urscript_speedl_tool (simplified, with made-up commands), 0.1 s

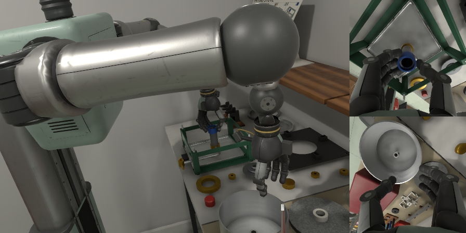R 167 476 602, -1 100 -1, 64 2 77, 49, tips 0 -35 145, 23 32 146, 0 33 146, -23 33 147. L 73 517 1062, 2 100 2, 82 0 -58, 36, tips 0 26 145, 23 -20 146, 0 -28 147, -23 -21 146. Base. Camera 1448, -7 38 92, 99 17 0

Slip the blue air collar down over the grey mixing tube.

right: speedl(in_tool([0.000, 0.000, 0.000, 0.00, 0.00, 0.00]), a=5)
right: rq_move(155)
right: set_thumb([0.000, 0.000, 0.000])
right: set_index([0.000, 0.000, 0.000])
right: set_middle([0.000, 0.000, 0.000])
right: set_ring([0.000, 0.000, 0.000])
left: speedl(in_tool([-0.001, 0.000, 0.068, 0.00, 0.00, 0.00]), a=5)
left: rq_move(213)
left: set_thumb([0.000, 0.000, 0.000])
left: set_index([0.000, 0.000, 0.000])
left: set_middle([0.000, 0.000, 0.000])
left: set_ring([0.000, 0.000, 0.000])
set_base([0.000, 0.000, 0.00])
